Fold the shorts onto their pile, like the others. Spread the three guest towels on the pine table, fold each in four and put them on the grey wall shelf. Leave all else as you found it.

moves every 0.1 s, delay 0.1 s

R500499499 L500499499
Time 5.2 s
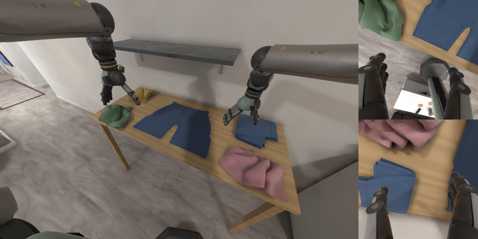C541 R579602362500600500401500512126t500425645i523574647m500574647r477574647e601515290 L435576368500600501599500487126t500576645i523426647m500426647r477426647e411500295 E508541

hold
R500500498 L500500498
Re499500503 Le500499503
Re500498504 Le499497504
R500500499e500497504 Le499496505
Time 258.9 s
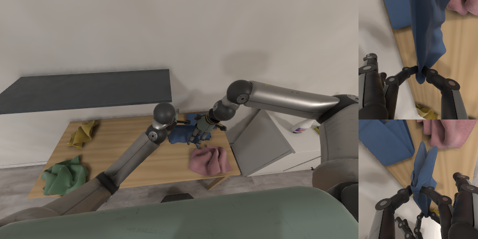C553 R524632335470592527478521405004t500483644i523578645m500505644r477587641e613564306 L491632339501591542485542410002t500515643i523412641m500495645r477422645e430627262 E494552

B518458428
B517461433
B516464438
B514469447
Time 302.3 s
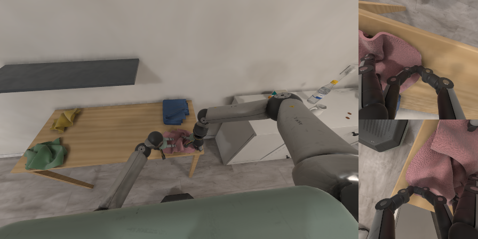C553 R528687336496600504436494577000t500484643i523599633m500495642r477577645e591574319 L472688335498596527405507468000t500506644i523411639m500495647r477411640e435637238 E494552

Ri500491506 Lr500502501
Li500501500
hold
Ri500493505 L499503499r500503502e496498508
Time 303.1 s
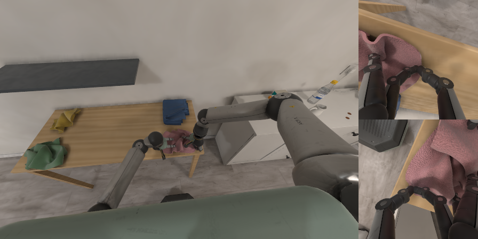C553 R528687336496600505436494577000t500484643i523597634m500495642r477577645e591574319 L472688335498596527405507468000t500506644i523415642m500495647r477414641e433636241 E494552

Lr500505503e494496516
L499503499r500505503e493495517
Le492494519
Le490492521
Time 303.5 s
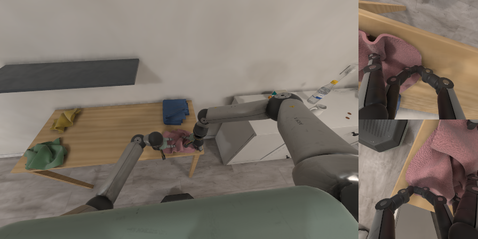C553 R528687336496600505436494577000t500484643i523597634m500495642r477577645e591574319 L472688335498596527405507468000t500506644i523415642m500495647r477415642e431635247 E494552

Le487491522
L498503498499500500500r500502501e486490521
L498503498499500498500e487493512
L497503498499501496500
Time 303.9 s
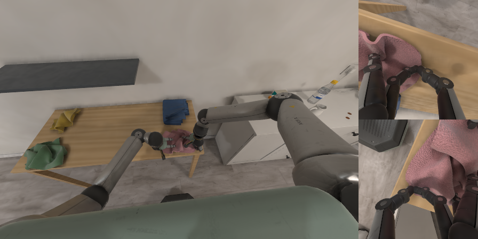C553 R528687336496600505436494577000t500484643i523597634m500495642r477577645e591574319 L472688335499596528406508468000t500506644i523415642m500495647r477416643e425631255 E494552

L495503498500501494500
L493503498500502491500r500502501
L490503497500502489500t500477486r500502501e473493492
L488503497501502488500r500502501e471493489
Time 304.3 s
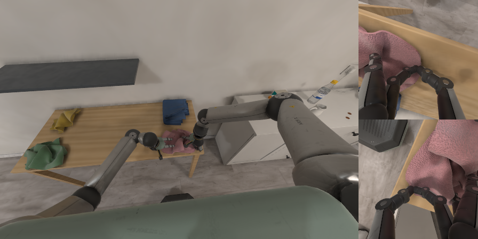C553 R527687336496600505436494577000t500484643i523596634m500495642r477577645e591574319 L471688335511595528406519470000t500505644i523416643m500495647r477418643e419630254 E494552

L487503497501501490500e477495487
L486503497500499491500
L484503496500498493500r500501500
L481503496499497494500
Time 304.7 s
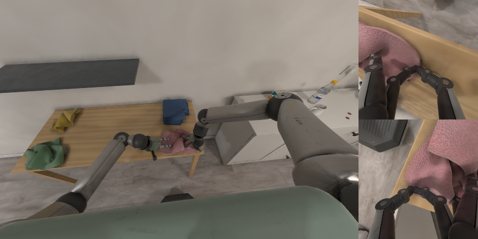C553 R528687336496600505437494577000t500484643i523596634m500495642r477577645e591574319 L466688334524592530410533471000t500504643i523416643m500494647r477419644e409628248 E494552

L480503496499497494500r500501500
L478503495499497494500r500503501
L478502495499497495500
L479502496499497496500t500479487
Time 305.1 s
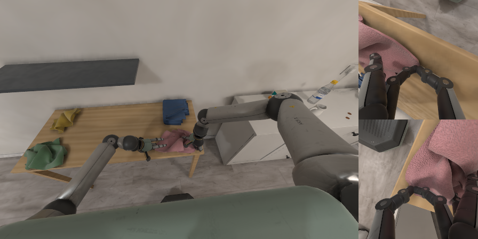C553 R528687336496600505436494577000t500484643i523596634m500495642r477577645e591574319 L459688333531590531415540467000t500504643i523417643m500494647r477421644e403626243 E494552

L481502496499496497500
L482502496499495498500
L481502496499495498500
L480502497499495498500
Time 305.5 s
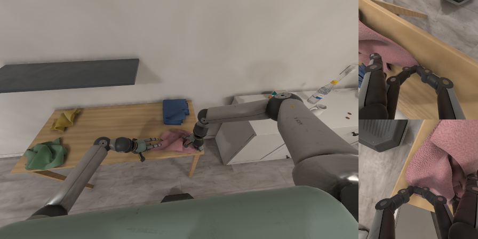C553 R528687336496600505436494577000t500484643i523596635m500495642r477577645e591574319 L450688331534589532420545461000t500504643i523416643m500494647r477422645e399624239 E494552

L481502496499494499500
L481502496499494499500
Ri500493505 L483502497499495499500
L485501498499496499500
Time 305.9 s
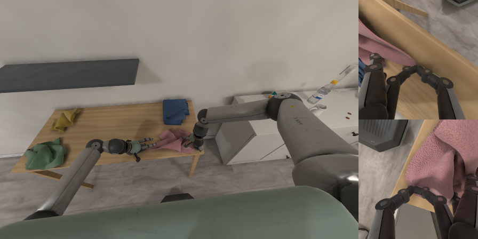C553 R528687336496600504436494577000t500484643i523595635m500495642r477577645e591574319 L442689330533588534424546454000t500504643i523417643m500494647r477422645e396623235 E494552

L489501498499497499500
L493501498
L497501498500499500500
L499501499
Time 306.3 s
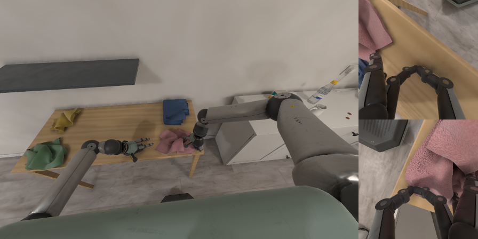C553 R528687336496600504436494577000t500484643i523594636m500495642r477577645e591574319 L438689330533588534427547451000t500504643i523417643m500494647r477422645e394622233 E494552

hold
Lm500538473
L500500499t500485491i500498499m500530481r500507503
R501500499499499499500 L502498499499501502500t500492495i500501500m500521488
R501498499 L504495500498502503500t500498498i500502501m500511494r500507503
R501496498500498499500 L507490501497503504500t500502500i500498499m500504498r500502501
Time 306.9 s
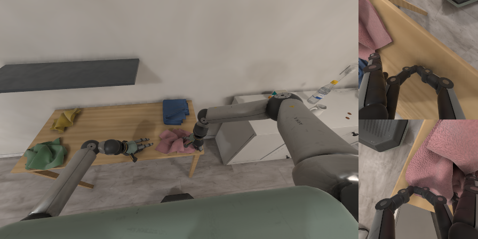C553 R528687336496600504436494577000t500484643i523594636m500495642r477577645e591574319 L438689330533588534427547451000t500504643i523417644m500494647r477425646e394622234 E494552

R501494498500497499500i500493504 L509486501496503505500t500501499i500497498m500503498r500492497
R501492498500497499500i500493504 L511485501495504506500i500493496m500503498r500487494e502495532
R501490498500496500500i500493504 L513485502494505507500i500492494r500486493e500490539
R501490499499496500500i500493504 L513486502493505508500i500493495r500489494e501486542
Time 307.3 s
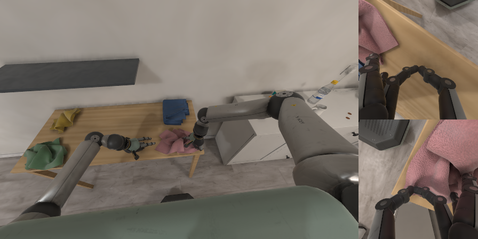C553 R528685336497600504434494575000t500484643i523590639m500495642r477577645e592573319 L441684330529592528422539452000t500508644i523416643m500494647r477425647e395621243 E494552

R500491500499497500500i500493504 L514487502493505508500i500494496r500492496e501483543
R499491499500496500500 L516489501494505506500r500495497e497477543
R499491498500496499500i500496502 L516491501495504506500i500493495r500497498e495471543
R499491498500496499500 L516492501495503506500e499467544
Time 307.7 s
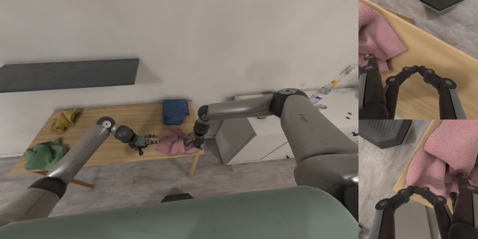C553 R528681335496600503429495570000t500484643i523582644m500495642r477577645e593570319 L449678331519597516414525456000t500509643i523409639m500494646r477411640e394613260 E494552

R499492499500496500500 L517493501495504506500e504468543
R499493499499496500500i500498500 L518493501495504506500e510469542
R499493499499496499500 L519494501495504506500e515472539
R499493499500497500500i500499500 L517495501495503505500e518476533
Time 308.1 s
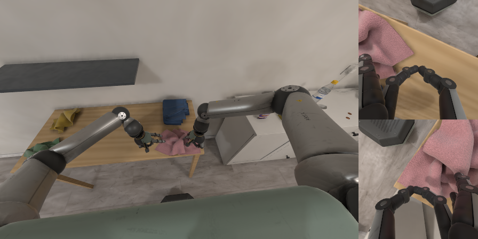C553 R527677335497600503425496566000t500484643i523579645m500495642r477577645e592568320 L456675332511599508410513459000t500509643i523405635m500494646r477410638e394599278 E494552

R499495498500497500500t500499502i500525484m500505504r500525484 L515497500496503504500e518481527
R499496498t500500502 L512498500497502503500e516487520
R499497499500499500500 L508498500498501502500e512492513
Rt500504501m500506502 L504499500e507496507
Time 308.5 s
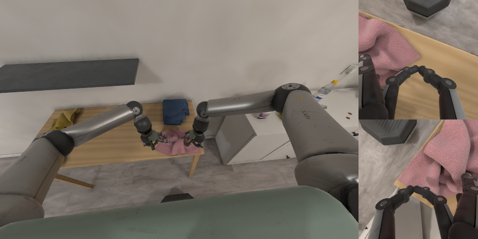C553 R527675335497600502422496562000t500483644i523595635m500498645r477594635e592566320 L462674333504600502407505462000t500509643i523405635m500494646r477410638e401590290 E494552

Rt500505500r500503498
Rt500505500
Rt500505500
Rt500505500
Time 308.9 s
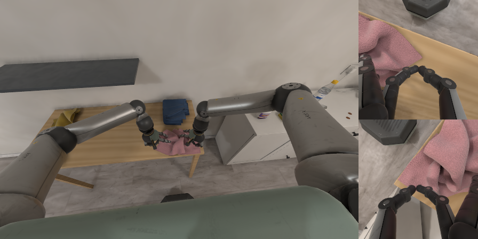C553 R527675335497600502422496562000t500486645i523602629m500503647r477603629e592566320 L463674333503600501407504463000t500509643i523405635m500494646r477410638e402589292 E494552

Rt500505500 Lt500499500m500503499
Rt500506500 Lt500509504i500503502m500493503r500502501
Rt500509496i500498502m500486493r500498501 Lt500528508i500506504m500474507r500507504
Rt500518490i500494505m500472483r500496504 Lt500553505i500512507m500447505r500513506
Rt500520488m500469479r500494505 Lt500556500i500515508m500438498r500514507
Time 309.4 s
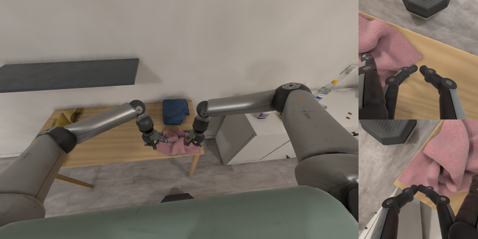C553 R527675335497600502422496562000t500491646i523602629m500506647r477603629e592566320 L463674333504600501407504463003t500512645i523407637m500491648r477411639e402589291 E494552

Rt500523485i500494505m500464473r500494505 Lt500545495i500509504m500458495
Ri500494505m500465474r500494505 Lm500477494
R500499499t500521486i500493505m500466474r500494505 Lt500514495i500501499m500491496
Rt500520486i500493505m500467474r500493505 Lt500508497i500498498
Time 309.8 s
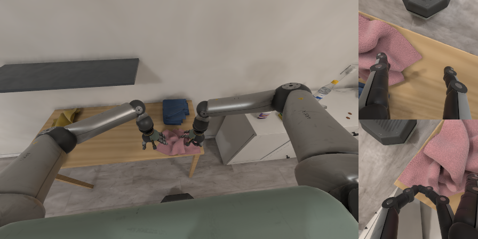C553 R527675335497600502422496562000t500493644i523596635m500504646r477596635e592566320 L463674333504600501407504463122t500570648i523427649m500430649r477425646e402589291 E494552

Rt500515489i500495504m500473481 Li500499498
Rt500508495i500495503m500485491r500494504 Lt500502499i500495497m500499499
Rt500480506i500492504m500512504r500492504 Lt500499500i500495497m500501500
Rt500449508i500488505m500546508r500491504 Li500494497m500501500
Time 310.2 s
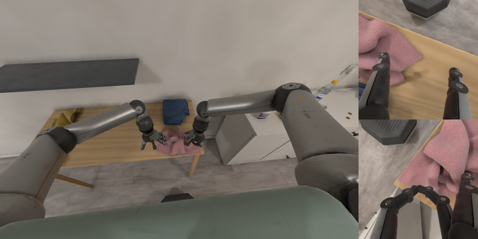C553 R527675335497600502422496562000t500492643i523589640m500503645r477589640e592566320 L463674333504600501407504463126t500577645i523431650m500425647r477426646e402589291 E494552

Rt500434502i500494502m500570502r500488505
Rm500554501
Rt500466492i500497500m500530496
Ri500497501m500513496r500497501
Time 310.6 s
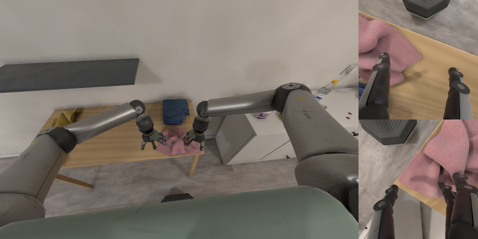C553 R527675335497600502422496562106t500438651i523577646m500562652r477577646e592566320 L463674333504600501407504463126t500576645i523431650m500426647r477426646e402589291 E494552

Rm500509497
Rt500499498i500497500m500503497r500497500 Lt500498500i500497496m500501500r500502500
R501500499t500505499i500494500m500497498r500495500 L502500499t500495500i500501496m500505500r500506500
R501501498t500509500i500491500m500492499r500492500 L503501499t500492500i500505497m500508500r500509500e504495505
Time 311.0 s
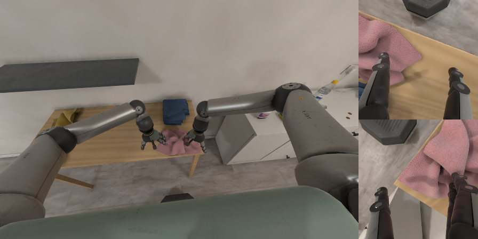C553 R527675335497600502422496562126t500423645i523574647m500574648r477573647e592566320 L463674333504600501407504463126t500575645i523429650m500427647r477426647e402589291 E494552

R501501498t500510499i500490500m500491499r500490500 L503502500t500490500i500507498m500510500r500510500e504493506
R501501498t500510500i500490500m500491499r500489500 L503501500500501500500t500490499i500508499m500510499r500510500e504494506
R502501498t500508500i500490500m500491500r500489500 L503501499t500491499i500509499m500510499r500510500e504495505
Rt500508500i500489500m500490500r500489500 L503501499t500493499i500510499m500510499r500511499e504495505
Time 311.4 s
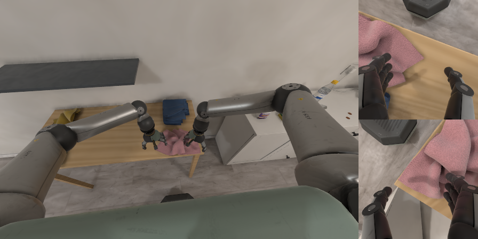C553 R527676335497600502422496562111t500434645i523562647m500563647r477562647e592566320 L465675333503600501407504463109t500565646i523438647m500438647r477438647e403587293 E494552

R501500498500499500500t500507500i500489500m500489500r500489500 L503502499500501501500t500494500i500510500m500510500r500511500e504495505
R501501498t500507500i500488500m500490500r500489500 L503502500t500494500i500511500m500511500r500511500e505495505
R502501499t500507500i500488500m500490500r500489500 L503501500t500493500i500512500m500511500r500511500e504494505
R502501498500500499500t500508500i500488500m500489500r500488500 L503501499t500491500i500512500m500512500r500512500e503495504
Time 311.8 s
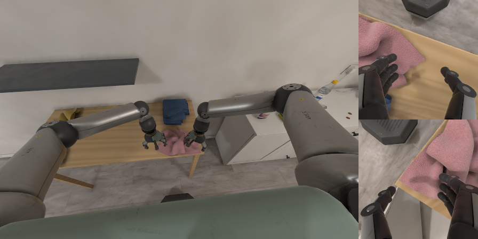C553 R528676334497600502421496561091t500443645i523549647m500551647r477549647e592566320 L466676333503600501407503464090t500557645i523450647m500450647r477451647e405585295 E494552

R501501498t500509500i500488500m500489500r500488500 L503501499t500491500i500512500m500512500r500512500e504496504
R500501498t500510500i500490500m500489500r500489500 L503501500500501500500t500490500i500511500m500511500r500511500e505495505
R501501498t500510500i500495500m500490500r500495500 L503502500t500490500i500505500m500505500r500505500e505495505
R502501498t500510500i500496500m500495500r500496500 L503502499t500490500i500505500m500505500r500504500e504495504
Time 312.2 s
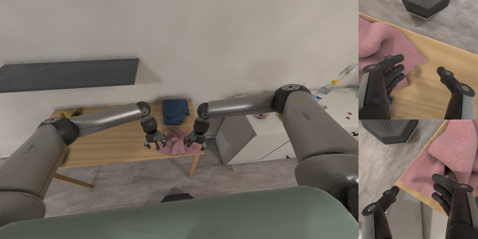C553 R528677334498600502421497561070t500451646i523535647m500539647r477535647e592567320 L467677334503600501406503465067t500549645i523464647m500464647r477464647e406583297 E494552

Rt500510500m500496500 L503501500t500490500e504495504
R501501498t500510500 L503502499500501500500t500490500e505494505
R501501498500499500500t500503499i500497499m500496499r500497499 L502502499t500494499i500504499m500504499r500504499e506495505
R501501498t500510498i500493499m500492499r500493499 L502501500t500499500i500501500m500501500r500501500e505496504
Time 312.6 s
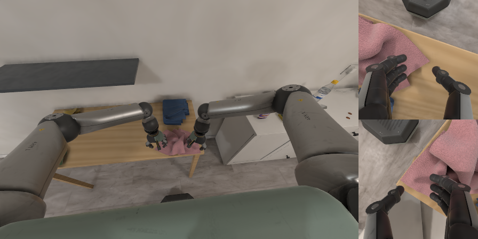C553 R529678334498600502421497561053t500462646i523532647m500533647r477532647e593567319 L469678334502600500406502466052t500538645i523468647m500468647r477468647e408580299 E494552

R501500498t500503500i500501500m500499500r500501500 L503501499t500498500e507496505
R501500498t500506499i500499500m500498500r500499500 L503501499500501500500t500498500i500499500m500499500e507496505
R501501499t500499500i500503500m500503500r500503500 L503501500i500499500m500499500
R501501498t500499500i500502500r500502500 L503501500
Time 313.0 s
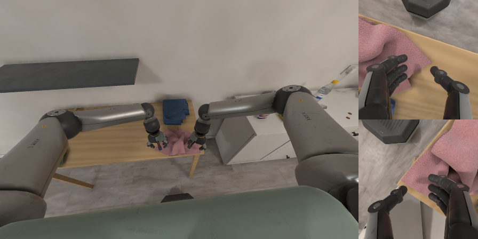C553 R529678333498600502421497561043t500468645i523530646m500529647r477530646e593567319 L470679334502600500406502467048t500535645i523469647m500469646r477469646e409578301 E494552

R501501498 L503502499500500501500
R501501498500500499500 L502502499
R502501499m500501500 L503502499500501500500
R501500498 L502501500
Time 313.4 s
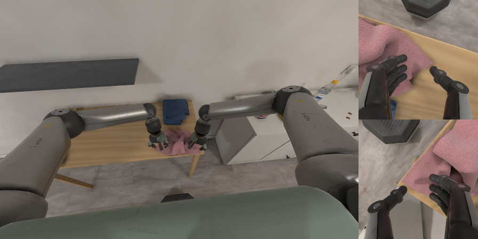C553 R530679333498600502421498561046t500467645i523531646m500531646r477531646e593568319 L471680334501600500406501467047t500534645i523469646m500469646r477469647e411578301 E494552

L501500499
hold
hold
hold
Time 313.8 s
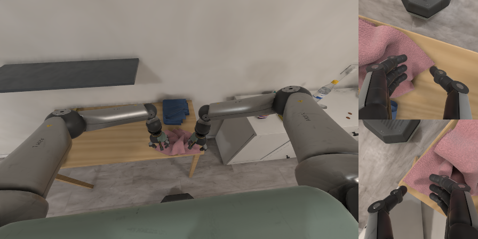C553 R530679333499600502421498561046t500467645i523531646m500531646r477531646e593568319 L472680335502600500405502468047t500534645i523469646m500469646r477469647e412579301 E494552

R500502500 L500501500
R499504500 L501504500
R498506500 L502506499
R498507500 L502508500
R499508500 L501509500
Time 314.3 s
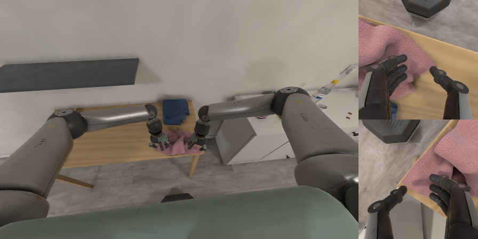C553 R530681333499600502421498561046t500467645i523531646m500531646r477531646e592569319 L472682335502600500405502468047t500534645i523469646m500469646r477469647e413580301 E494552

R500509500 L501509499
R500508499 L501508499
R499507499 L500507499
R499506499 L500505499r500499500
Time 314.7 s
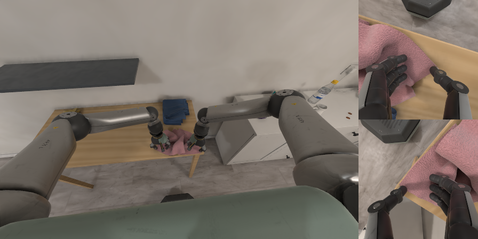C553 R530685333499600501421498561046t500467645i523531646m500531646r477531646e591572319 L473686335502600500405502468047t500534645i523469646m500469646r477469646e414582301 E494552

R500504499 L499505499
R500503499 L499506499
R500504499 Lr500497501
Lr500497502
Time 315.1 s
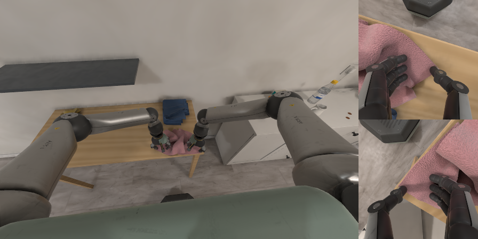C553 R530687334499600502421498561047t500467645i523531646m500531646r477531646e591573319 L473687336502600501405503468047t500534645i523469646m500469646r477470645e414583302 E494552

Lr500496502
Ri500501501r500501501
Rt500500501 Lm500499501r500495503
Rt500501501i500499501m500499501r500499501 Lt500498500i500501500m500501500r500498502
Rt500505500i500496500m500496500r500495500 Lt500495500i500504500m500505500r500503501
Ri500495500m500495500r500495500 Lr500504501
Rt500505500i500495500m500495500r500494500 Lt500495500i500504500m500505500
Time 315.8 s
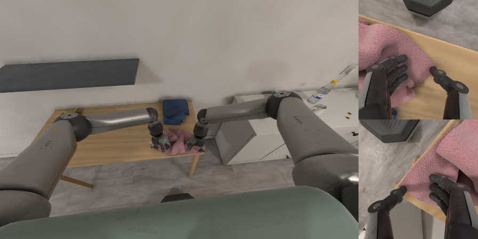C553 R529687334499600502421498561046t500467645i523530647m500531647r477530647e590573320 L473687336503600501405503468045t500533645i523470646m500470646r477471646e414583302 E494552

Rt500505500i500495500m500495500r500494500 Lt500495500i500504500m500505500r500503501
Rt500505500i500495500m500495500r500494500 Lt500495500i500504500m500505500r500503501
Rt500505500i500495500m500495500r500494500 Lt500495500i500504500m500505500r500503501
Rt500505500i500495500m500495500r500494500 Lt500495500i500504500m500505500r500503501
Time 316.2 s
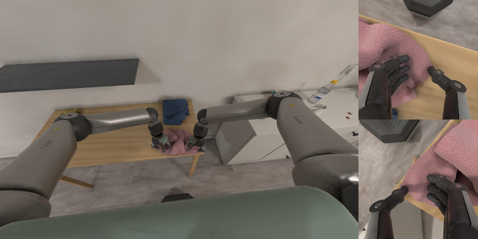C553 R529687334498600502421498561037t500471645i523526647m500525646r477524647e590573320 L473687336503600501405503468034t500528645i523474646m500476647r477473646e414583302 E494552

Rt500505500i500495500m500495500r500494500 Lt500495500i500504500m500505500r500498501
Rt500505500i500495500m500495500r500494500 Lt500495500i500504500m500505500r500498501
Rt500505500i500495500m500496500r500494500 Lt500495500i500504500m500505500
Ri500495500m500496500r500494500 Lt500495500i500504500m500506499
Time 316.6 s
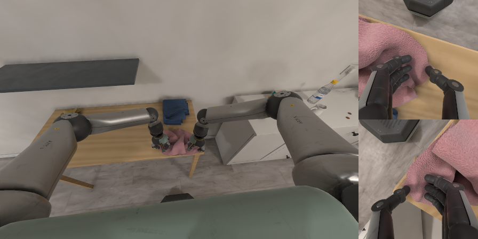C553 R529687334498600502421498561029t500474645i523522646m500521646r477519647e590573320 L474687336503600501405503468027t500524645i523478646m500479647r477474646e414583302 E494552

Rt500504500i500495500m500496500r500494499 Lt500495500i500504500m500506499
Rt500504500i500495500m500496500r500494499 Lt500495500i500504500m500506499
Rt500504500i500495500m500496500r500494500 Lt500495500i500504500m500506499
Rt500504500i500495500m500496500 Lt500495500i500504500m500506500
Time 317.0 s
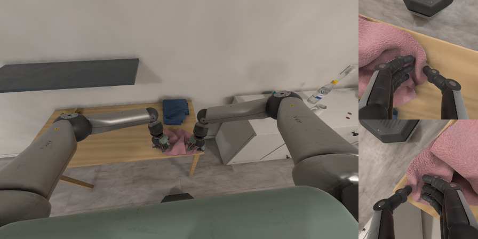C553 R529687334498600502421498561020t500478645i523516646m500516646r477513646e590573320 L474687336503600501405503468018t500518645i523482646m500482647r477474646e414583302 E494552

Rt500504500i500496500m500496500r500495500 Lt500495500i500504500
Rt500504500i500496500m500496500r500495499 Lt500495500i500504500m500506499
Rt500504500i500496500m500496500r500495499 Lt500495500i500504500m500502499
Rt500504500i500496500m500496500r500495500 Lt500495500i500504500
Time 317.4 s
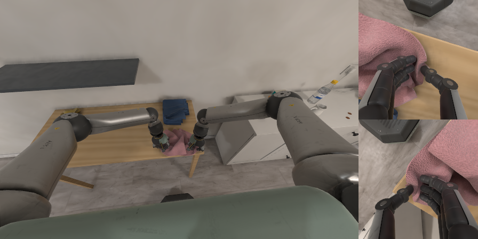C553 R529687334498600502421498561012t500482645i523512646m500511646r477508647e590573320 L474687336503600501405503468010t500513645i523487646m500485647r477474646e414583302 E494552

Rt500504500i500496500 Lt500495500i500504500
Rt500504500i500496500m500496500r500496500 Lt500495500i500504500
Rt500504500i500496500r500495500 Lt500495500i500504500m500501500
Rt500504500i500496500m500496500 Lt500495500i500504500
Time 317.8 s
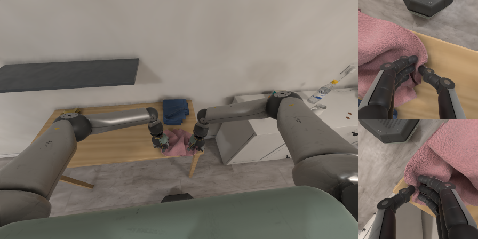C553 R529687334498600502421498561005t500485645i523508646m500508646r477504647e590573320 L474687336503600501405503468007t500509645i523490646m500484647r477474646e414583302 E494552

Rt500504500i500496500m500496500 Lt500494500i500505500
Rt500499500i500495500m500496500 Lt500499499i500505500
Ri500495500m500495500 L498506498t500500499i500506500
Rt500501500i500499500m500499500 Li500506499
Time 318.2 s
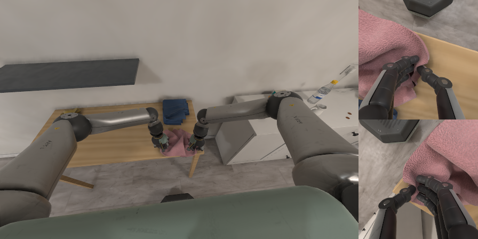C553 R529687334498600502421497561002t500486645i523504647m500505647r477501647e590573320 L473687336503600501405503468005t500506646i523494647m500483647r477473646e414583302 E494552

R502504498t500511496i500496498m500495498r500495498 Lt500493497i500503498m500504498r500501500
Rt500521491i500492495m500491495r500490495 Lt500483492i500507496m500509497r500505499
Rt500527486i500488493m500486493r500487493 Lt500475486i500511494m500514495r500510498
Rr500489494 Lt500474484i500513494m500515494r500512498
Ri500493497 Lr500510498
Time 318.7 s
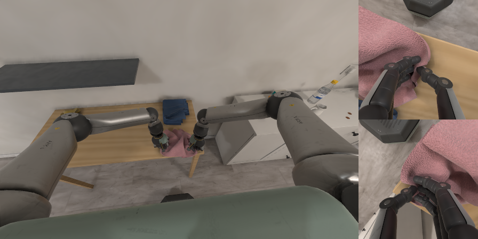C553 R529687334498600502421498561000t500490644i523498643m500506647r477495644e590573319 L473687336503600501405503468003t500504645i523497646m500484647r477476645e415583302 E494552

hold
hold
Rt500516491 Lr500506499
Rm500484493
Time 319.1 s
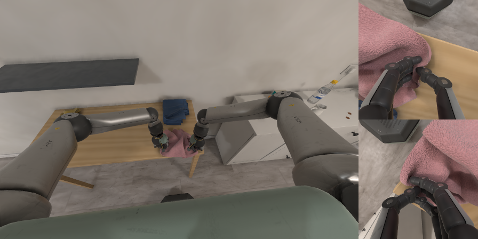C553 R529687334498600502421498561000t500497641i523492641m500506647r477489641e590573319 L473687336503600501405503468003t500503644i523498645m500483646r477480644e415583302 E494552

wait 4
R500503497
R499503494
R499503492m500482492
R499503491499499500500
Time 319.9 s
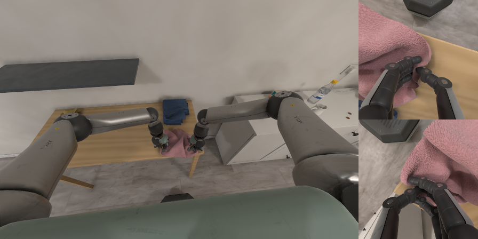C553 R529687333498600502421497561000t500498640i523491641m500508647r477489641e591573319 L473687336503600501405503468003t500503644i523498645m500483646r477480644e415583302 E494552

R500503491 Li500510495
R500503491
hold
Ri500499500
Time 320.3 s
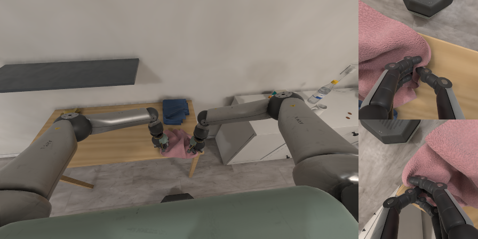C553 R529687331498600502420497560000t500499640i523491641m500509648r477488641e591573319 L473687336503600501405503468003t500503644i523498645m500483646r477480644e415583302 E494552

hold
hold
hold
R501500496500501501500t500509494i500503501m500484493r500503501
R501496496502502503500t500493501i500517504m500500497r500520505
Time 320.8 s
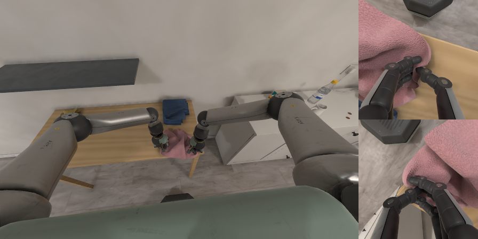C553 R529687330498600502420497560000t500499640i523491641m500509648r477488641e591573319 L473687336503600501405503468003t500503644i523498645m500483646r477480644e415583302 E494552

R502492496504503505500t500476505i500530506m500512499r500534507e515494495
R502488497505504506500t500470505i500534505m500519500r500535505e520494492
R503488496507504507500t500471504m500517500e526496488
R504491495508505509500i500518500m500516500r500518500
